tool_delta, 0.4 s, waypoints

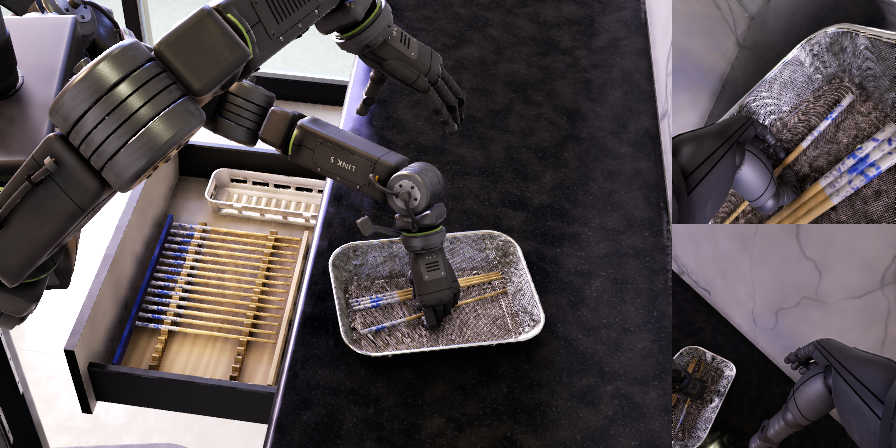R 88 703 864, -1 100 0, 99 1 -12, 81, tips 13 -10 103, 18 89 104, 3 90 105, -11 90 102, -24 88 86. L 146 1164 951, 2 100 5, -29 -4 96, 4, tips 15 -27 90, 15 -52 91, 5 -36 62, -8 -34 55, -18 -33 50. Base. Camera 1362, 1 71 70, 100 -1 0

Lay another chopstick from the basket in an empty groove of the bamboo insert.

R500500500 L506497503504503492496t500495500i500508500m500500500r500499499l500500500 B500500500
